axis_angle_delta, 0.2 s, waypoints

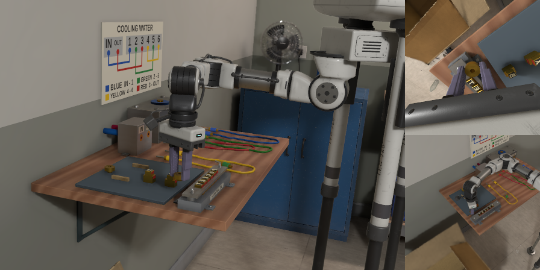R 688 194 83, 0 0 -100, 59 -80 0, 29. Base. Camera 847 1292 470, -18 -95 -25, -98 17 6

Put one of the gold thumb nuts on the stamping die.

position: -2.2 1.8 -0.3; rotation: 0.01 0.01 1.00 19.3; gripper: 2.4
base: 0.0 0.0 0.0
